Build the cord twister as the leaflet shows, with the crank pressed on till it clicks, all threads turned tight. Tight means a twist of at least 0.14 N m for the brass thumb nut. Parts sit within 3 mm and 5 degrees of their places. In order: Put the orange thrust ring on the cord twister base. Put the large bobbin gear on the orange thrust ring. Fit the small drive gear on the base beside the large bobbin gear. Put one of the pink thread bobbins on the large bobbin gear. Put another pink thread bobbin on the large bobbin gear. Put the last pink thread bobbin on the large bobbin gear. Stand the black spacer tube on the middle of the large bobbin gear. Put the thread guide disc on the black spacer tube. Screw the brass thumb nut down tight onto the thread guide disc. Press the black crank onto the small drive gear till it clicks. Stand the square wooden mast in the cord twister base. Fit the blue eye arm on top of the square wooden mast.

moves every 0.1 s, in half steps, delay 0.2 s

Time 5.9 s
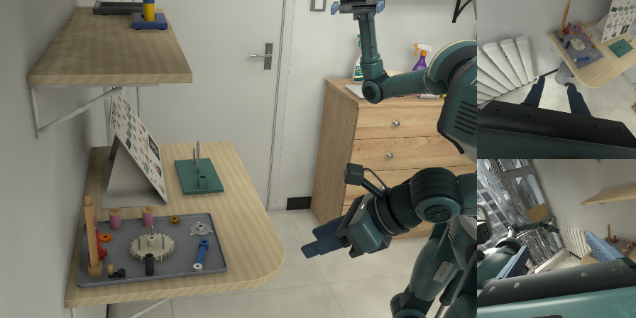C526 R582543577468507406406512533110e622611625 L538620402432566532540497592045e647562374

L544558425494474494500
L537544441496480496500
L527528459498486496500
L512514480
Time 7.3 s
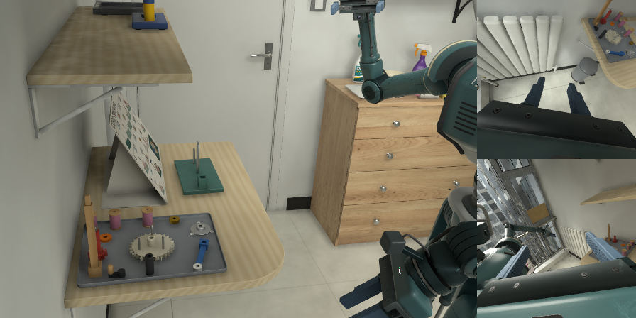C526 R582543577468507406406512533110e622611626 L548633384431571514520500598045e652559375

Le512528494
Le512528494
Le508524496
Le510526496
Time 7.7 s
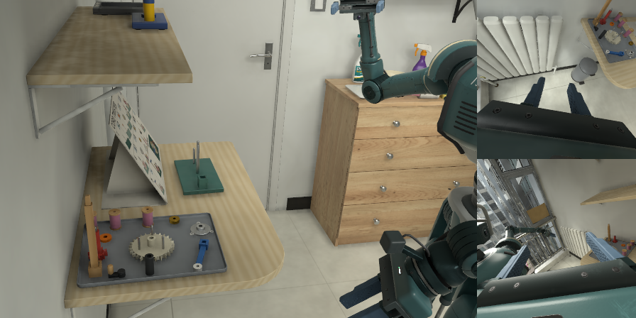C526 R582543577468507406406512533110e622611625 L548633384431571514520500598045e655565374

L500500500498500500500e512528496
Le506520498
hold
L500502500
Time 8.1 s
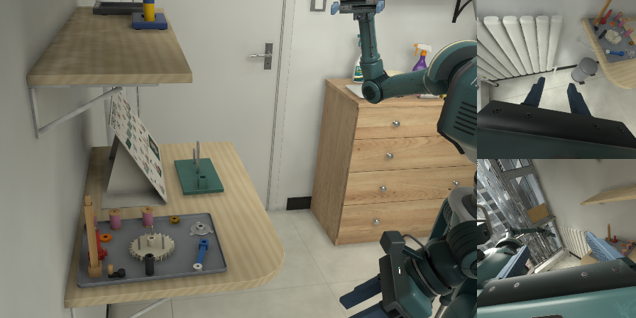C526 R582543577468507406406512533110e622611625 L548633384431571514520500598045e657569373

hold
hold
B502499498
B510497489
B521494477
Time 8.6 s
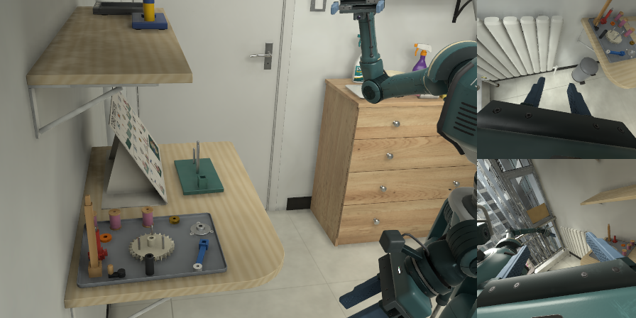C526 R582543577468507406406512533110e622611626 L548633384431571514520500598045e657570373

B533490464
B544487453
B552484444
B558481437
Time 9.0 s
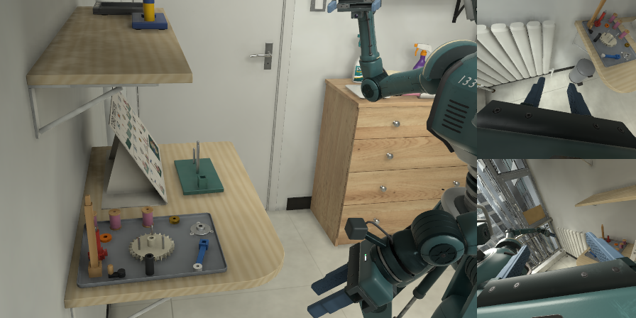C526 R578543586460507409409512540110e621611634 L529633397432571519527500596045e632570380

B561479433
B563478430
B561479431
B558480435
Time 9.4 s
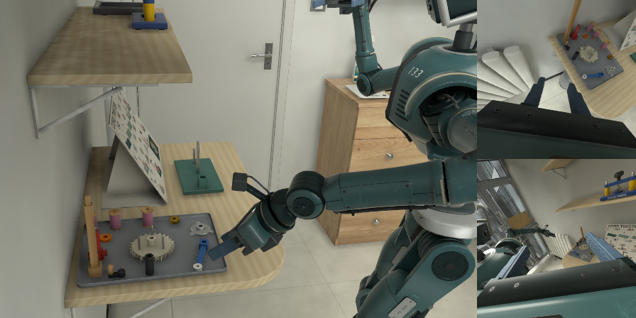C526 R572543609446508416417512555110e622611647 L493633430436571530543500590045e596570394

B553483442
B545486451
B535489461
B525492472
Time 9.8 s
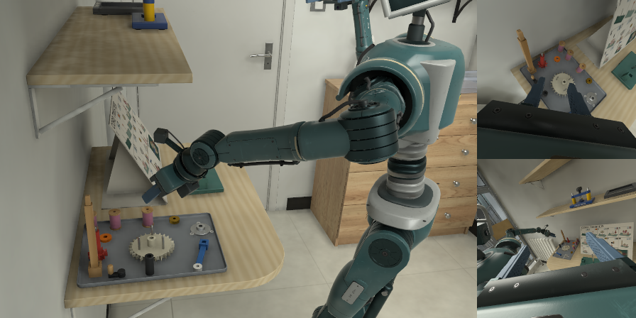C526 R569543636431507428429512569110e626611664 L457633476443571541559500581045e552570420

B513496485
hold
hold
hold
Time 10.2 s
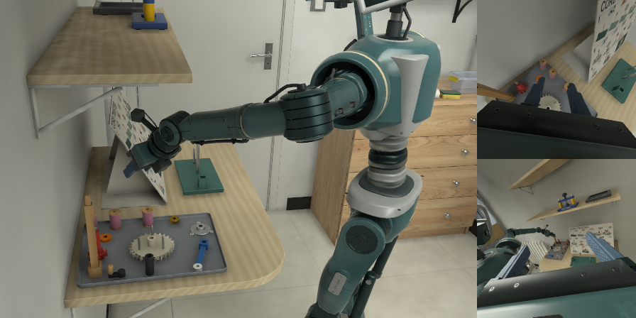C526 R569543649425507434435512575110e628611671 L444633499447571546566500575045e533570435

hold
hold
hold
hold
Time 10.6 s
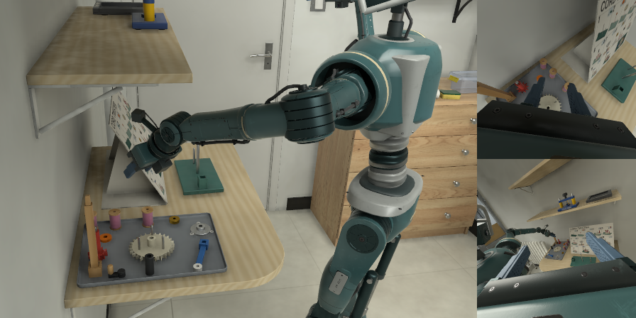C526 R570543648425507434435512575110e629611671 L445633498447571546566500575045e534570434

hold
hold
E510507
E536523
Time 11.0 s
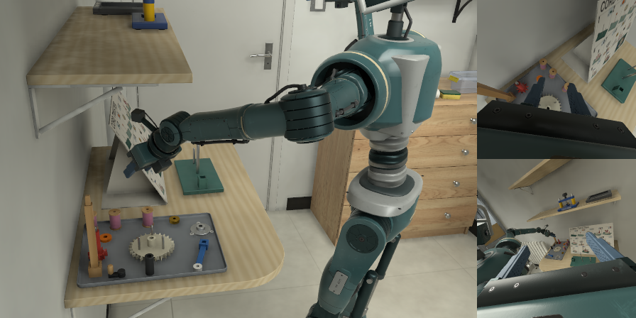C526 R570543648425507434435512575110e629611671 L445633498447571546566500575045e534570435

E569545
E596563
E606569
E595562
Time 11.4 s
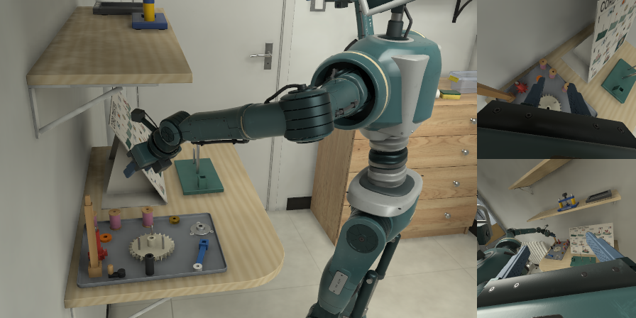C526 R570543648425507434435512575110e629611671 L445633498447571546566500575045e533570435

E566543
hold
hold
hold
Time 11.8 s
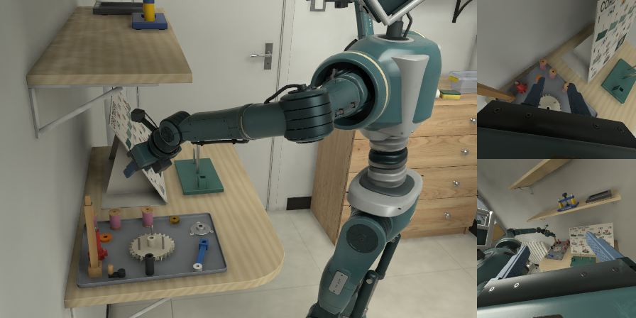C526 R570543648425507434435512575110e629611671 L444633498447571546566500575045e533570435

hold
hold
hold
L490508499498496498500
L476518500498490496500
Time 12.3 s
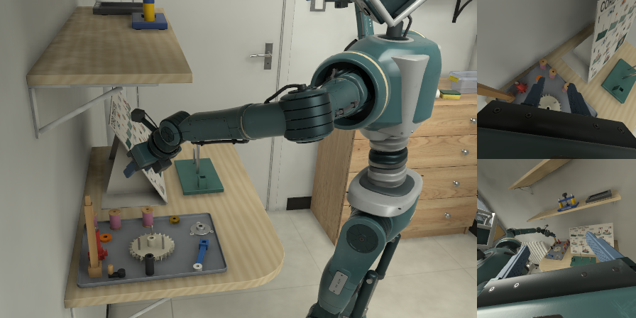C526 R570543648425507434435512575110e629611671 L445633498447571546566500575045e533570435

L460532501496482494500
L446542498495476492500
L438548500493472489500
L436552497493470489500
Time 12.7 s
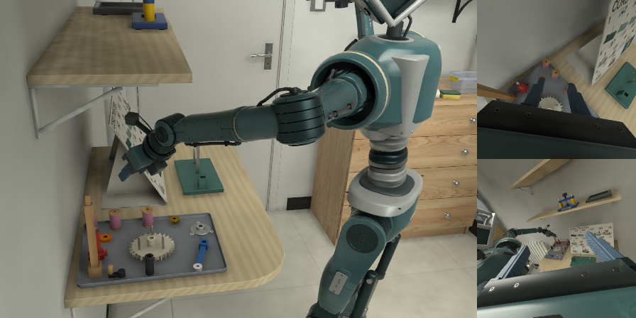C526 R570543648425507434435512575110e629611671 L438638498445574540559500581045e526575438

L442564498495474490500
L454576499495478492500
L470584500496486496500
L484584499498492498500
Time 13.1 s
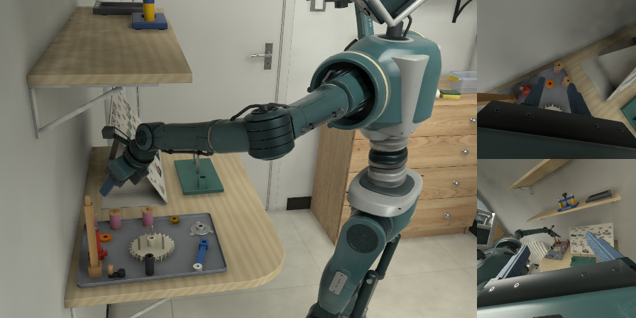C526 R570543648425507434435512575110e629611671 L426650498445580526542499591045e515587446

L496568498
L500544500
L500522500
hold
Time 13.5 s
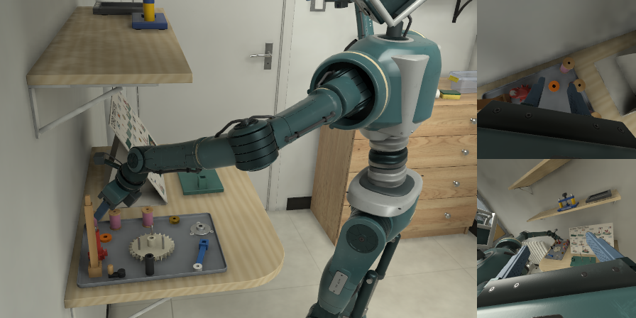C526 R570543648425507434435512575110e629611671 L423666498446581522537499593045e512593450

hold
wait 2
L498512502
L494526506
L489546509500498500500
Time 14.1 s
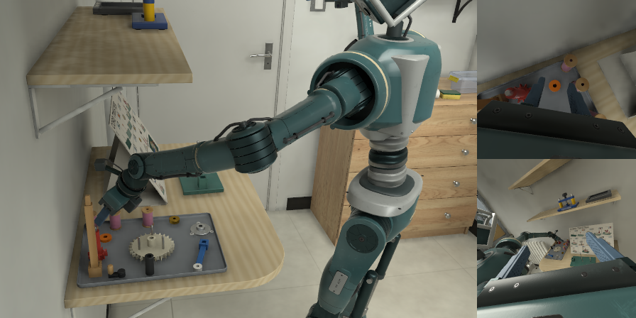C526 R570543648425507434435512575110e629611671 L422668498445581522537500593045e512594451

L487556509
L494554506
L498542502
L500528500
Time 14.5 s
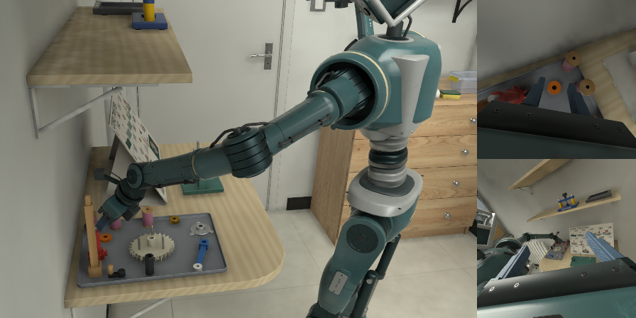C526 R570543648425507434435512575110e629611671 L420678500445581522536499593045e509600456

L500518500
L500510500500500498500
hold
hold
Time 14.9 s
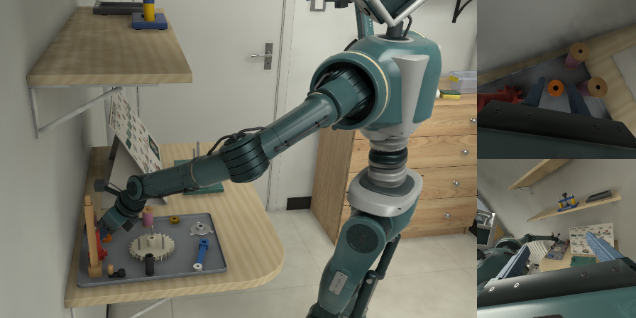C526 R570543648425507434435512575110e629611671 L420683500445581522536499593045e508603457

hold
L500500500500500500460
L500500500500500500460
L500500500500500500460
L500500500500500500465
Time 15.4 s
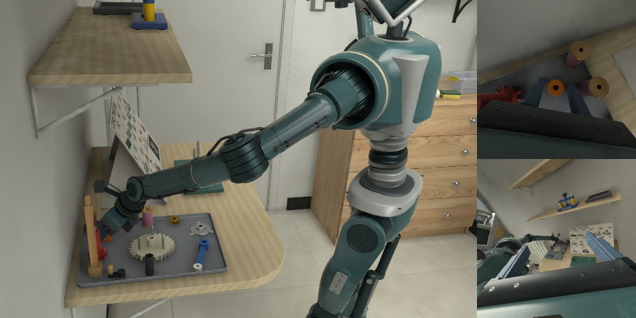C526 R570543648425507434435512575110e629611671 L420683500446581522536499593039e508603457

hold
hold
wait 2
L508484497
L521468493
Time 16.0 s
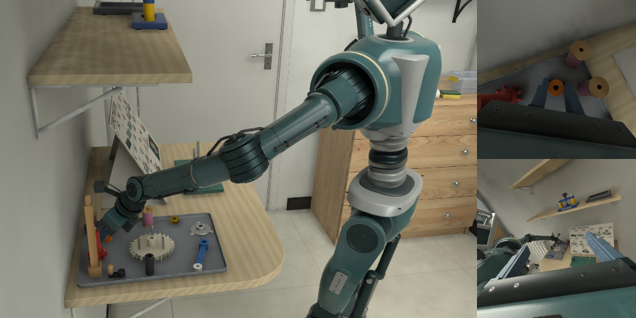C526 R570543648425507434435512575110e629611671 L420683500446581522536499593030e508603457

L538444495500502500500
L552432508500504500500
L556434536500508500500
L555450566500512500500
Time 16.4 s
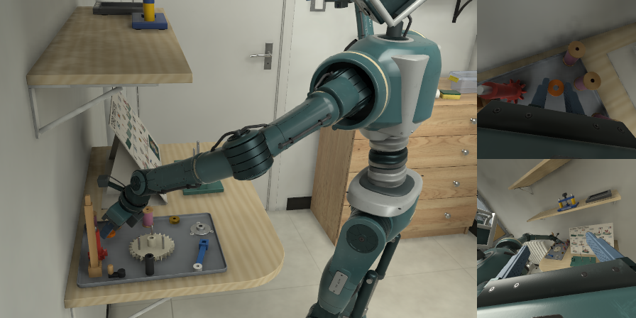C526 R570543648425507434435512575110e628611671 L426675499446581522537499593030e513594450

L550462586500514500500
L545472594500516500500
L543478599500518500500
L543478599500516500500e478514524
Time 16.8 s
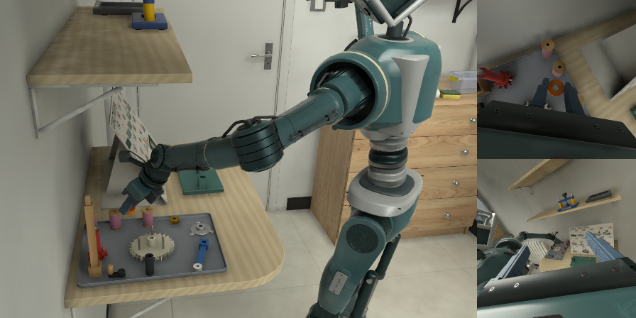C526 R570543648425507434435512575110e629611671 L437665513448581526545500589030e513592449

L543478599502516500500
L543478597502516500500
L545480597500516498500
L543478597500516500500
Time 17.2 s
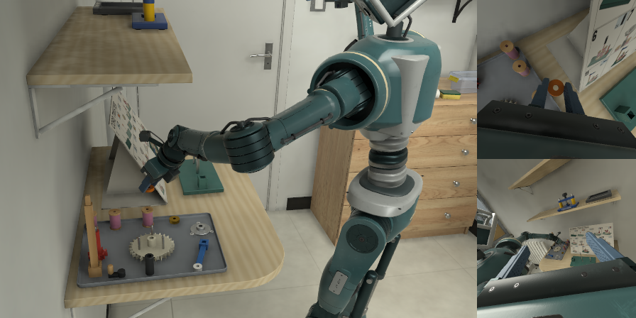C526 R570543648425507434435512575110e629611671 L445661531451581532554500584030e510595453

L543478597500516500500
L543478597500516500500
L543478595500516500500
L545478597500516500500e471518564
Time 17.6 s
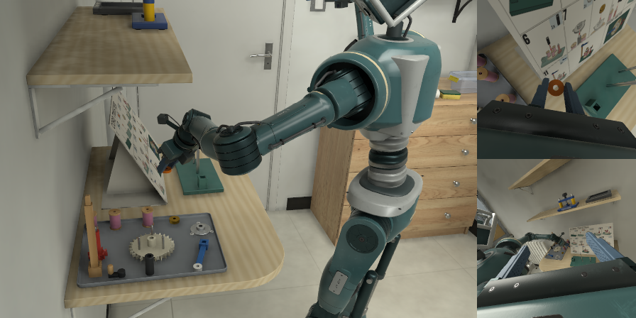C526 R570543648425507434435512575110e629611671 L456656554456581538565500576030e503602465

L545478597500516500500
L543478595500516500500
L543480593500516500500
L542480589500516500500
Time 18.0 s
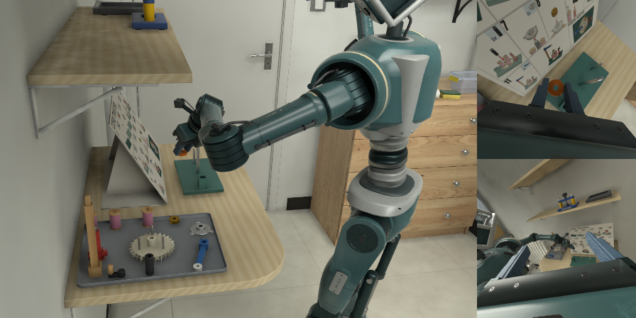C526 R570543648425507434435512575110e629611671 L465651575460581543573500568030e497606479

L533484571502512500500
L523488548502508500500
L510494523
hold
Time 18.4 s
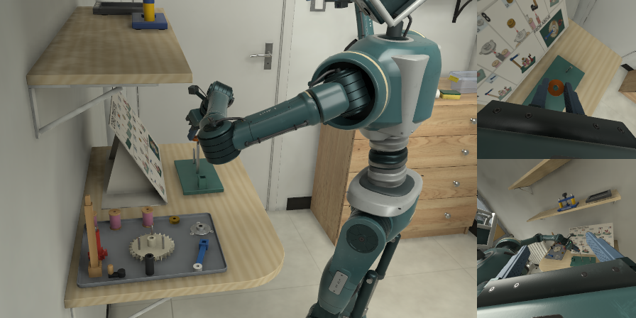C526 R570543648425507434435512575110e629611671 L473647592465581547580500560030e495609492

L500500500
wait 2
L498510500498500498500
L496518498
L496524498
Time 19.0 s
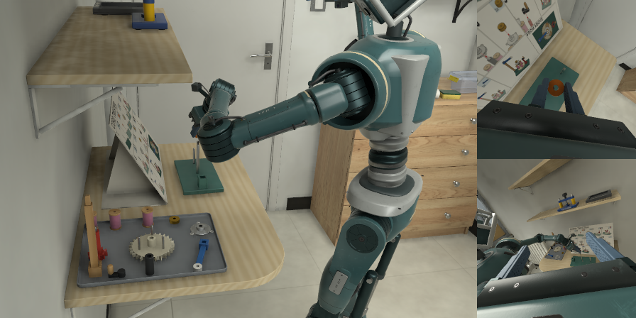C526 R570543648425507434435512575110e629611671 L474647594465581547580500560030e495609493

L496524498
L500524500
L500522500
L500526500e502504502
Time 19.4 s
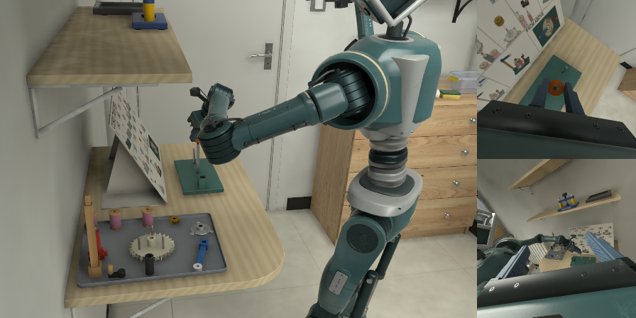C526 R570543648425507434435512575110e629611671 L473652593466582546580499560030e495611493

L500534500
L500548500
L502562500
L502570500
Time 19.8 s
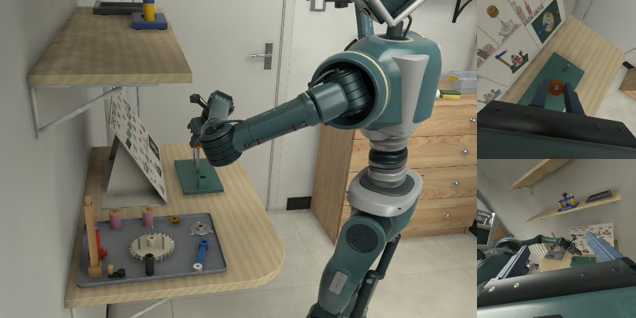C526 R570543648425507434435512575110e629611671 L473657593466582546580499560030e496612493

L500570500
L500566500
L502558498
L502540498
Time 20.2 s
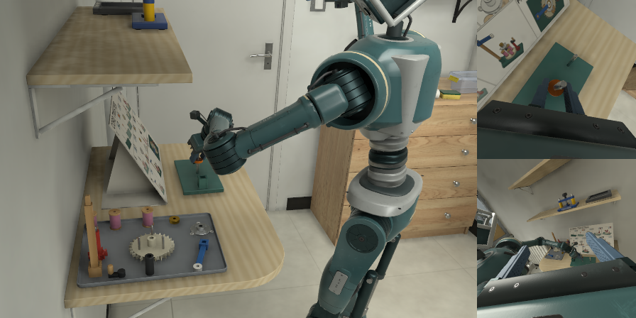C526 R570543648425507434435512575110e629611671 L473671593466582546580499560030e499618494

L500524500
hold
L500502500498500500500
hold
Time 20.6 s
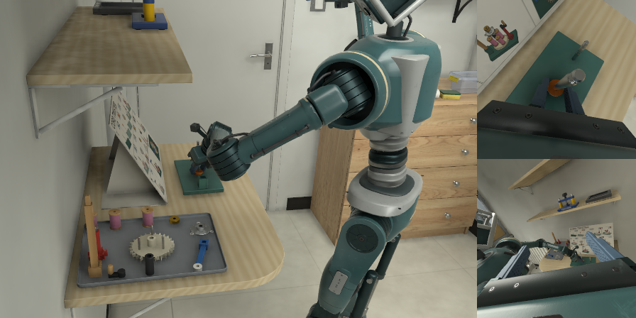C526 R570543648425507434435512575110e629611671 L473680593466582547580499560030e501621495

hold
L500502500500500500510
hold
hold
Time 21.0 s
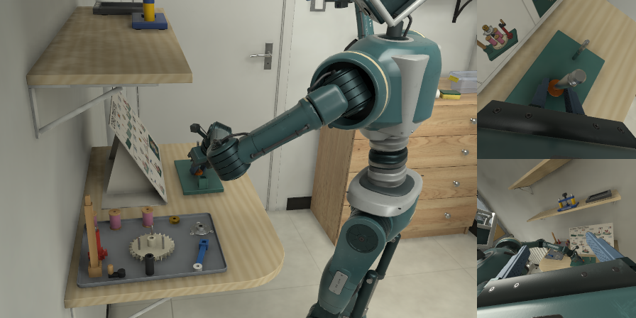C526 R570543648425507434435512575110e629611671 L473680593466582546580500560030e501621495

hold
L502502500
hold
hold
L507488490
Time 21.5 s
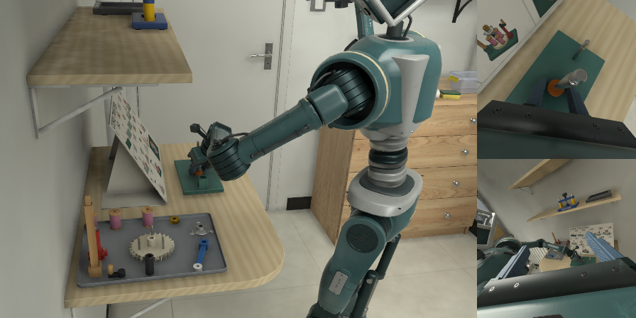C526 R570543648425507434435512575110e629611671 L473680593466582546580500560040e501621495

L514472479e494482475
L517450457500496500500e491472453
L517442433500490498500
L504450414500482498500
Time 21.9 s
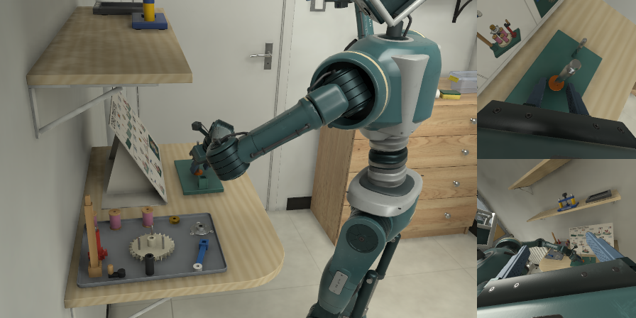C526 R570543648425507434435512575110e629611671 L476675588466582546580500561040e500618489

L491466401498476498495
L480482394498472496500
L474492392498470496500
L472494390496468496500
